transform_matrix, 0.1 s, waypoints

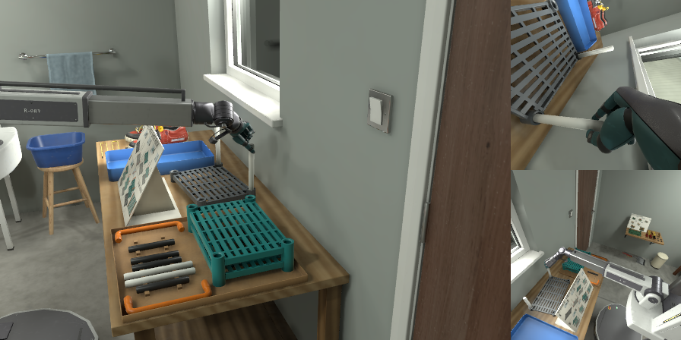R 927 78 203, 60 1 -80, 1 100 2, 0, tips 13 34 122, 16 65 123, 7 33 78, -9 29 71, -18 31 63. Base. Camera 618 -1507 738, 19 91 -36, 98 -21 -2
matrix: -0.798 0.008 0.602 0.927 0.020 1.000 0.014 0.078 -0.602 0.023 -0.798 0.203; gripper: 0.000; thumb: 0.013 0.034 0.122; index: 0.016 0.065 0.123; middle: 0.007 0.033 0.078; ring: -0.009 0.029 0.071; little: -0.018 0.031 0.063
base: 0.000 0.000 0.000

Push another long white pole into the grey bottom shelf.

matrix: -0.799 0.008 0.602 0.922 0.020 1.000 0.013 0.079 -0.601 0.023 -0.799 0.198; thumb: 0.013 0.033 0.122; index: 0.016 0.066 0.123; ring: -0.008 0.029 0.069; little: -0.018 0.031 0.062
